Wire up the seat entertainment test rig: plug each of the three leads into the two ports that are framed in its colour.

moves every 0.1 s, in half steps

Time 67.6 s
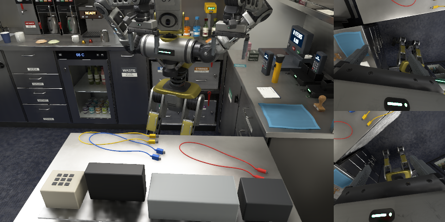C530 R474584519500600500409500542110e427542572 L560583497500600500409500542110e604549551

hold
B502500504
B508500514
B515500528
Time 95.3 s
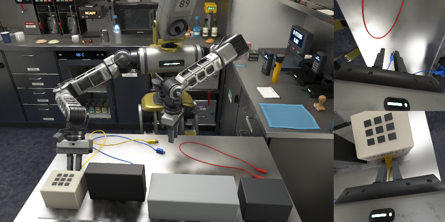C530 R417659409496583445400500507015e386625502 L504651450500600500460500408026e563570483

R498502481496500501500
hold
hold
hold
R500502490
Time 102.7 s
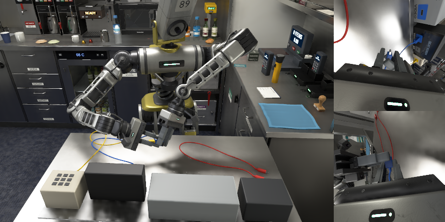C530 R491650445588547511461582457019e400642494 L493650441461582458445442439026e570566486

L511482512500498497500
L523466523504492495500
L537464542514478489500
L548470556525462483500
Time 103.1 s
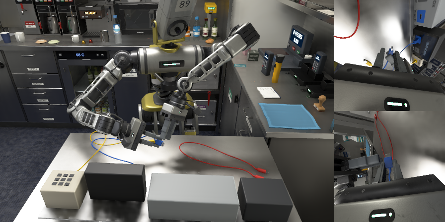C530 R491650445588547511461582457019e400642494 L497645446468585459448448433026e573560490

R498502491495506504500 L552482561531454481500
R495506481488516511500 L549492561534452482500
R492510466483526521500 L546500558536452485500e493484510
R490512457478532527500 L545504556537452487500
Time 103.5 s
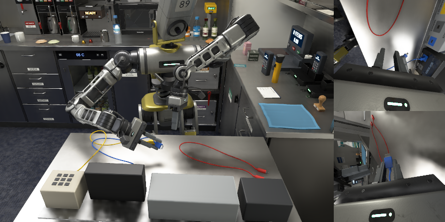C530 R491651441584554498450575456019e399640495 L508642459491596474471472408026e572555495

R488512451477536533500 L543504550536454491500
R488514448477540535500e505488484 L537504545534458495500
R488514448479540539500 L528504534526468498500
R488514448482540539500 L519504521517480499500
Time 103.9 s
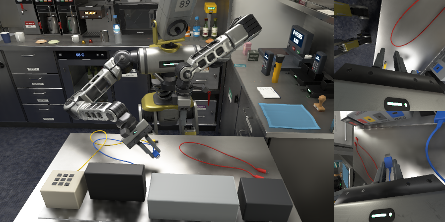C530 R488654430562571467422551463019e399637491 L516643468500600496499496400026e575555495

R486514445485540539500 L510502510509490498500
R487514447489540541500
R488512448492540542500 L500500500500500500500
R488512451493536538500
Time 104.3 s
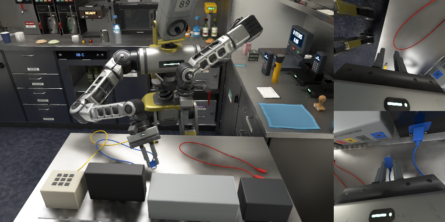C530 R486657419526580446404522486019e411635481 L517643470500600500504500400026e576556495

R490510460497530532500
R491508469499524526500
R494504479499518518500
R496504488500512513500
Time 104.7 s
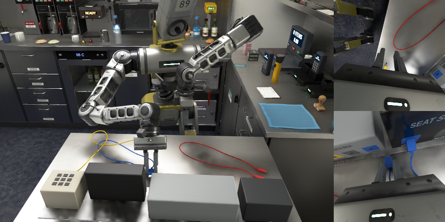C530 R484659412500582442400503504019e422633474 L517643470500600500504500400026e576556495

R498502494
hold
hold
hold
hold
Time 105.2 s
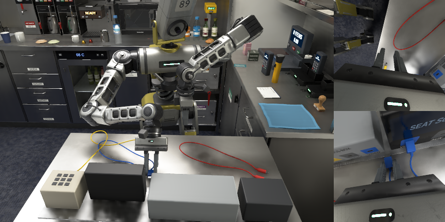C530 R484659411496582443400500507019e423633473 L517643470500600500504500400026e576556495

R514500499
R532500499e522486486
R545500496e534480479
R547498492e542490483 L500502500
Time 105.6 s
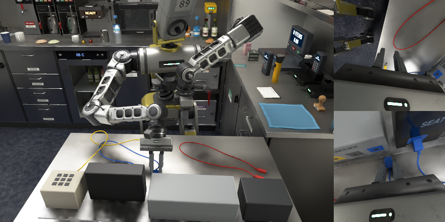C530 R489659411496582443400500507019e427631470 L517643470500600500504500400026e576556495

R537500487
R522500483
R508500484
R501498484
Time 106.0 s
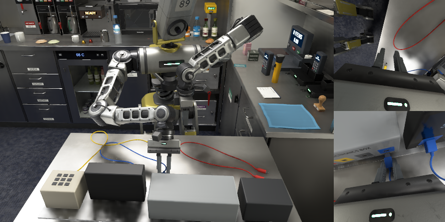C530 R495659407496582443400500507019e433630469 L517643470500600500504500400026e576556494

R499498486
R500500487
R500500487
R498500484
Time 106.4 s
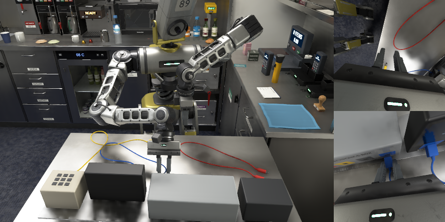C530 R495659405496582443400500507019e434629468 L517643470500600500504500400026e576556495

R497500477500500500500
R497500472
R498502471
R499502478
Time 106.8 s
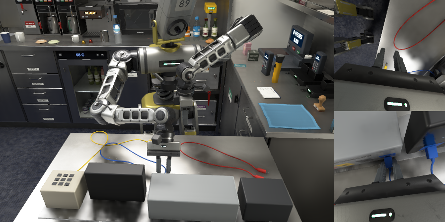C530 R495659404496583445400499507019e435628468 L517643470500600500504500400026e576556495

hold
hold
R499502478
R499502476
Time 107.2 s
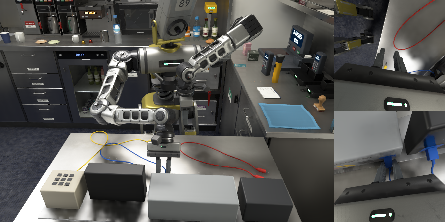C530 R494659403496583444400500507019e435628468 L517643470500600500504500400026e576556494

hold
hold
R500502490
R500502500
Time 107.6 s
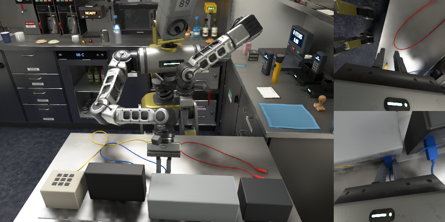C530 R495659403496583444400500507019e435628468 L517643470500600500504500400026e576556495

R501502502
R501500502
hold
hold
R501500502500500500514
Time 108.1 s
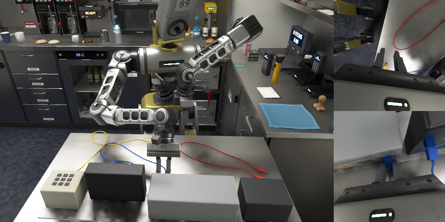C530 R494659403496582443400500507019e434629468 L517643470500600500504500400026e576556494

hold
hold
hold
R499492506
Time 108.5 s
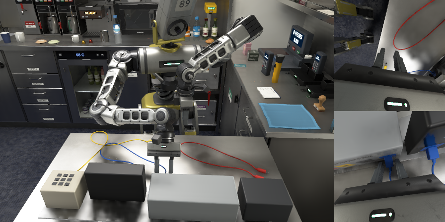C530 R495659404496582443400500507033e434629468 L517643470500600500504500400026e576556495

R497476515
R485456527
R463444541e450468500
R439440549
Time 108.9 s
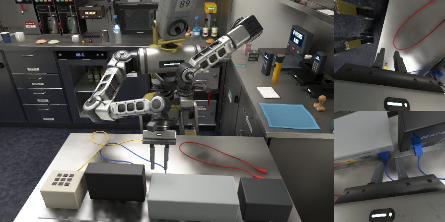C530 R489649411496582443400500507033e429625468 L517643470500600500504500400026e576556495

R422442552
R410446551 L489500498
R405450550 L468506497
R401456548 L440516493
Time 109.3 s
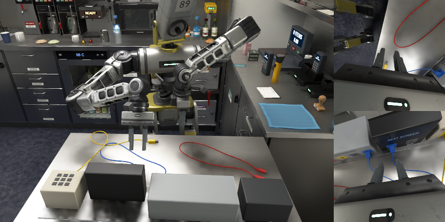C530 R470638421496582443400500507033e411620473 L512644469500600500504500400026e574557493

R400460546 L410524488e415518471
R403462544 L398534488e403526471
R410466541 L400542488e403536476
R429472532 L419540489
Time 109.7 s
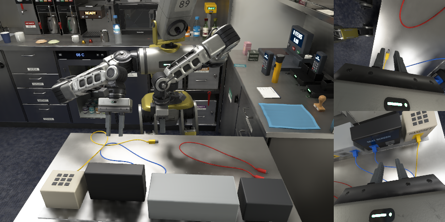C530 R450630430496582443400500507033e393614486 L491652466501600500503500400026e554562487

R451482522 L444530492
R471490512 L469518496
R489496506 L489508498
L499502498
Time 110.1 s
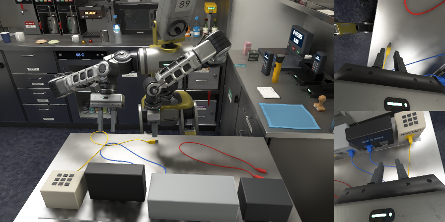C530 R445628433496582443400500507033e388612493 L485655466500600500504500400026e546567486

hold
hold
hold
L500512500
L500524500
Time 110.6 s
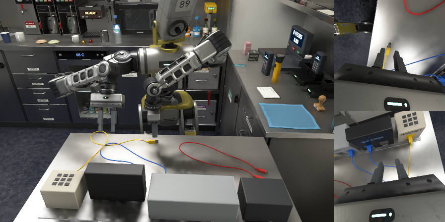C530 R445628433496582443400500507033e388612492 L486656466500600500504500400026e546567485

L500536500
L500542500500502500500
L500538500
L500526500
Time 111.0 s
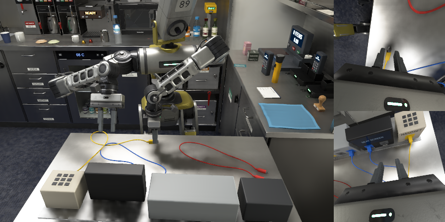C530 R445628433496582443400500507033e388612492 L486664465500600500503500400026e544572484

L498512501
L500504500500500500474
hold
hold
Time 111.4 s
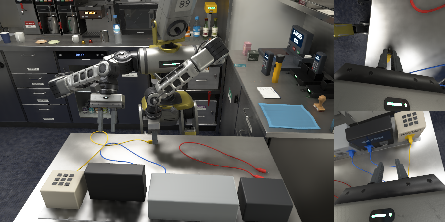C530 R445628433496582443400500507033e388612492 L486666466500600500503500400012e544573483

hold
R500500500499498498500 L500496500
R507504502500494493500 L500478497497502500500
R518510507500488487500 L503456490493508500500e510468513
R532516509500478477500 L508448474481522502500e516458518
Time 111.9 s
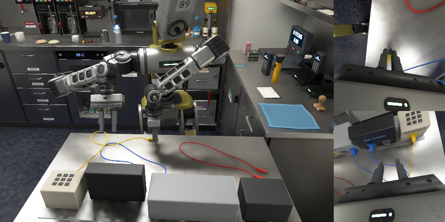C530 R447629433503582443400505502033e386612495 L486661465500600497500497400012e545570484

R542520513501470469500 L513454458472538503500e522458519
R549522515504466462500 L514464449466546505500e529464515
R552524516507462460500 L516474448463546508500
R554524514510462460500 L516482448463546513500
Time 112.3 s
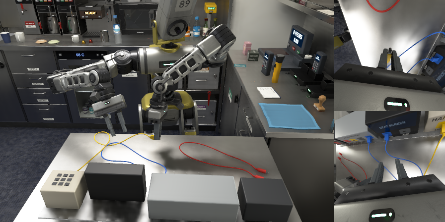C530 R457634436537579451407531479033e381612504 L489653455492596475471474408012e551562488

R552522513511464462500 L514484446465548517500
R554524514514464462500 L516486448468546517500
R552524516517462462500 L513490455473540518500e562512496
R552524516518462464500 L510494467481530515500e562528488
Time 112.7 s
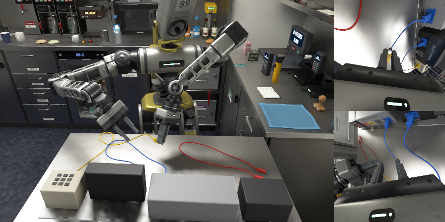C530 R468639440569567473429558461033e381617505 L492650444469586459448449431012e563561488

R552524513520464467500 L507496477487520510500e553534487
R549522515521466471500 Le531522491
R544520514522468476500e552572466 L500500497498502501500
R533514510517476482500e555580476
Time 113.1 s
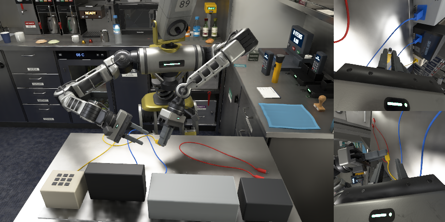C530 R479644443585552503454577456033e389629498 L493649441461582457445443440012e571566486

R520512507512486489500e547566486
Re526534495
R501502502502498499500
R500500500
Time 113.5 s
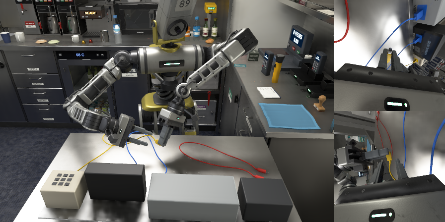C530 R481645444588547511462582458033e396638496 L493650441462582457445443439012e571566486

hold
hold
R511506502
R522512503
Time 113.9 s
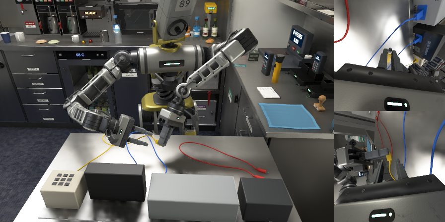C530 R482646444588547511462582458033e396639496 L493650441462582457445443439012e571566486

R535518506
R540522507
R535518506
R522512503
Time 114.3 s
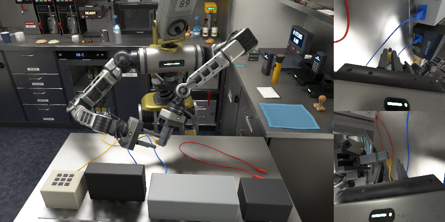C530 R490649445588547511462582458033e400641495 L493650441462582457445443439012e571566486

R511506502
R504502499500500500467
R500500500
hold
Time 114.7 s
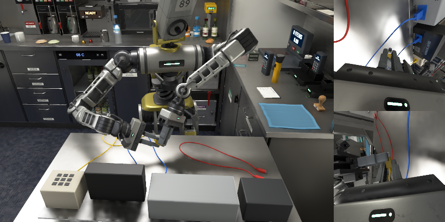C530 R491650445588547511461582458015e401642495 L493650441462582457445443439012e571566486

hold
L502500499500500500514
hold
hold
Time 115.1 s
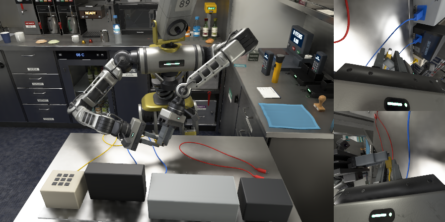C530 R491650445588547511462582458015e401642495 L493650441462582457445443439026e571565486

hold
L501498502
L512486506
L530472510502498496500
L566472505504494489500
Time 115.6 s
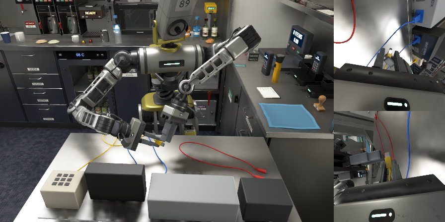C530 R491650445588547511462582458015e401642495 L498646442464583458444444438026e574563488

R502500499498502501500 L596482494506490485500e553478533
R507502492494508505500 L616494484508488481500e556488530
R513504485488514511500 L621500478510488477500e561508521
R522506476483524521500 L623504474511488474500e564524514
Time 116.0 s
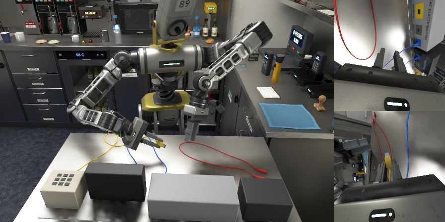C530 R493651443585553502453577456015e400642494 L523644439480590461443457430026e586561495

R529510468479532529500 L625508473511486474500e561536511
R532510463477536533500 L624510471510486477500e551532511
R534508462478538534500 L622512472510488477500e544536509
R534508459479540536500 L621514471511488474500e535532506
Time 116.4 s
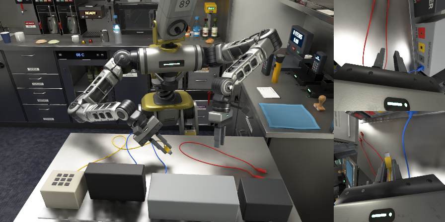C530 R500653435566569471426555461015e404639488 L549647433500595467444473422026e598569497

R533510457482540539500 L623514469511490474500e530536503
R533510457485542539500 L621514468512490476500e521530501
R533510457487542540500 L620514469512490476500e516532498
R531508459490540540500 L614514471510490477500e511532494
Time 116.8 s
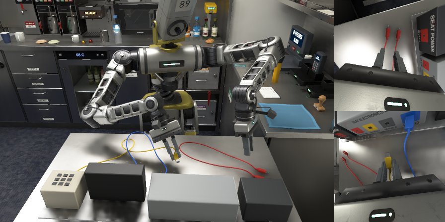C530 R508655426532579448405527483015e422637475 L575650427519595477446490416026e603576497

R529508463495536539500 L603512474510492480500
R525506471497530532500 L578510481508494484500
R520504477499524526500e572460473 L549506488504498489500
R512504483499516518500e547460479 L522502493501500494500
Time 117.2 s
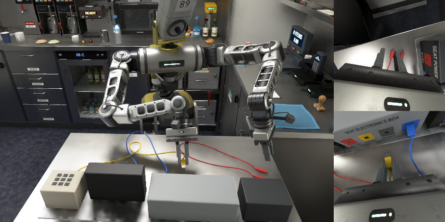C530 R513656420501582443400504503015e443631467 L590651423529594482448500414026e604580496

R507502490500510513500e530470487
hold
R502500499
hold
hold
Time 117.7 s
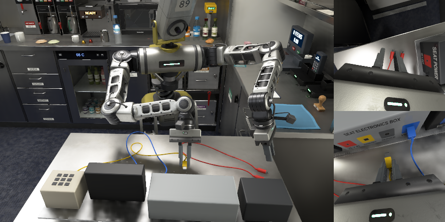C530 R513657419496582443400500506015e447627466 L591652423529594482448500414026e604580496

hold
R511502494e509488496
R523504485e521474491
R538506474502502499500
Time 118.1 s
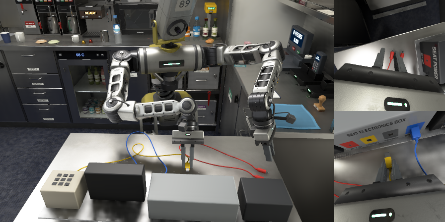C530 R517657417496582443400500506015e449624465 L591651423529594482448500414026e603580496

R545508466
R545508463
R539506465500498500500
R525504471
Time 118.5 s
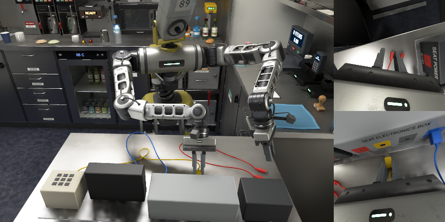C530 R526659409496583444400500507015e459621465 L591652423529594482448500414026e603580496

R512502476500500500500
R503500480
R501500484
R499500486
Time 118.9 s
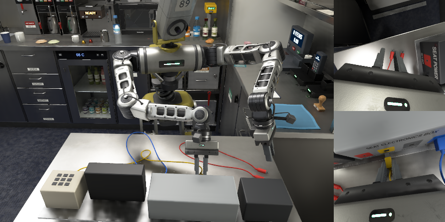C530 R526659405496583444400500507015e463620465 L591651423529594482448500414026e603580496

R500500487
R499498486
R499498486
R497498480
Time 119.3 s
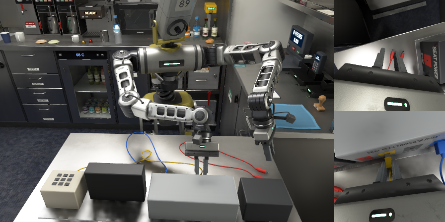C530 R526659403496583444400500507015e464619466 L590651423529594482448499414026e603580496

R499502478
R499500486
hold
hold
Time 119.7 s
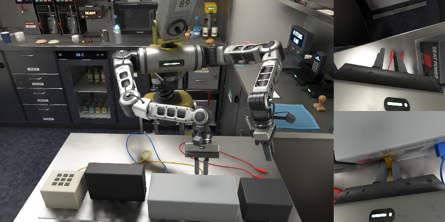C530 R526659402496583445400500507015e465618466 L590651423529594482448499414026e603580496

R498502481
R497500477
R499500478
hold
hold
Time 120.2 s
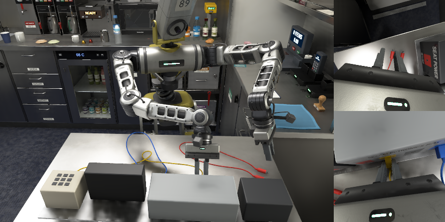C530 R526659401496583445400500507015e466618466 L590651423529594482448499414026e603580496

R500500493
R498500501
R500500503
hold
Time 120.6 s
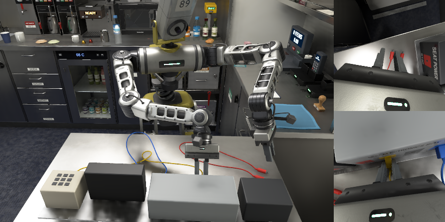C530 R526659401496583444400500507015e464618465 L591652423529594482448500414026e604580496

hold
hold
R500500503500500500514
hold
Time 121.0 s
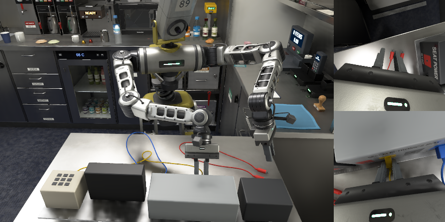C530 R526659401496583444400500507028e464618465 L591652423529594482448500414026e604580496

hold
hold
R501498502 L499500498
R501482512 L489504488500498500500
R498460524 L475510477500496500500
